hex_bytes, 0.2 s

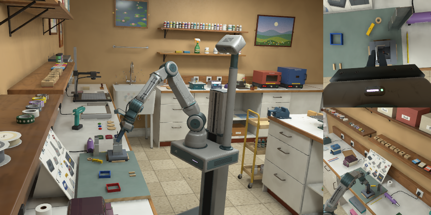R -231 594 1660, -45 89 -10, -24 -1 97, 9. Camera 737, 1 23 97, 100 -4 0

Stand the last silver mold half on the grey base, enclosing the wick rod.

80D7FE7EA800800800D70
